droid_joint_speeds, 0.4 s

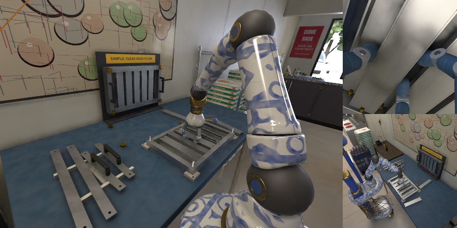R joints 34 27 -1 109 -4 39 -122, 425 -270 888, 4 -9 -100, 0 100 -9, 47, tips 0 -37 147, 22 18 144, -22 18 145. Torso joints 502. Base. Camera 77 333 1301, 59 -71 -39, -75 -66 7

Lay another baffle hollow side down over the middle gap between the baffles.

[0.01, 0.00, 0.00, -0.01, 0.00, 0.01, -0.01, 0.66, 0.000, -0.039, 0.010, 0.015, 0.022, 0.006, -0.016, 0.022, 0.006, 0.000, 0.000, 0.000, 0.000]
